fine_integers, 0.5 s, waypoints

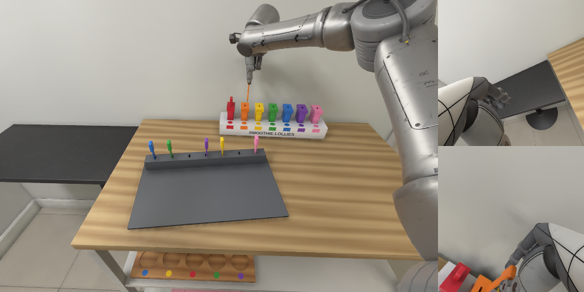R 856 -389 1036, 1 1 -100, 91 -41 0, 7, tips 16 33 134, 19 65 135, 7 48 68, -11 46 61. L 561 353 1128, 0 0 -100, -100 0 0, 104, tips 9 10 133, 25 -112 135, 7 -113 135, -11 -113 131. Base. Head -18 39. Camera 137 -26 1348, 73 -24 -63, -31 -95 0
85572,-38911,103589,-26324,-17039,-163,707,1575,3328,13378,1862,6501,13537,683,4809,6754,-1089,4609,6051,56080,35290,112773,22210,-22207,-23,10370,877,990,13309,2491,-11247,13484,651,-11255,13531,-1136,-11315,13132,0,0,0,-3186,6832

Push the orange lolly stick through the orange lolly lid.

85896,-38333,101284,-26530,-16509,-317,0,1981,5955,12360,2155,3869,12404,683,4811,6744,-1085,4528,6115,56136,35332,112736,22213,-22212,-16,10370,877,990,13310,2492,-11247,13485,651,-11255,13531,-1136,-11315,13132,-2,-4,3,-3159,6842
